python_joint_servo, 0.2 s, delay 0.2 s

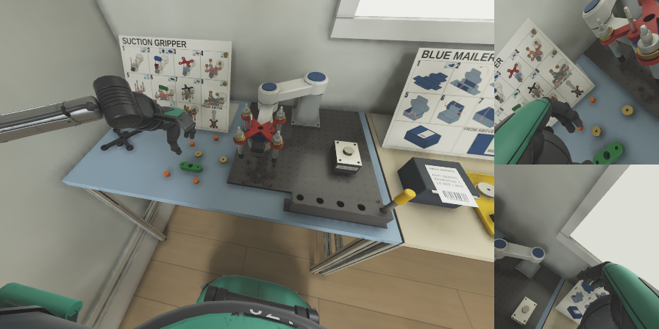R joints 117 45 -53 94 78 -114 42, 478 -213 498, 0 0 -100, 100 0 0, 96, tips 15 -12 123, 21 106 124, 4 106 125, -13 107 122, -28 104 102. L joints 80 82 -80 132 50 -66 54, 454 267 118, 1 9 -100, -100 6 0, 48, tips 15 -16 124, 24 -78 125, 7 -78 125, -10 -40 66, -21 -39 59. Torso joints 231. Base. Head 11 45. Camera 139 16 482, 59 14 -80, 19 -98 -3
right.servo_j([2.039, 0.781, -0.928, 1.642, 1.353, -1.992, 0.737])
right.gripper.move(0.096)
right.move_thumb(0.015, -0.012, 0.123)
right.move_index(0.021, 0.106, 0.124)
right.move_middle(0.004, 0.106, 0.125)
right.move_ring(-0.013, 0.107, 0.122)
right.move_little(-0.028, 0.104, 0.102)
left.servo_j([1.404, 1.426, -1.399, 2.312, 0.878, -1.147, 0.938])
left.gripper.move(0.048)
left.move_thumb(0.015, -0.016, 0.124)
left.move_index(0.024, -0.078, 0.125)
left.move_middle(0.007, -0.078, 0.125)
left.move_ring(-0.010, -0.040, 0.066)
left.move_little(-0.021, -0.039, 0.059)
torso.move(0.231)
base.move(0.000, 0.000, 0.000)
head.move(0.194, 0.784)

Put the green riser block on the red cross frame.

left.servo_j([1.252, 1.394, -1.483, 2.243, 0.641, -1.034, 1.060])
left.gripper.move(0.047)
left.move_index(0.024, -0.079, 0.125)
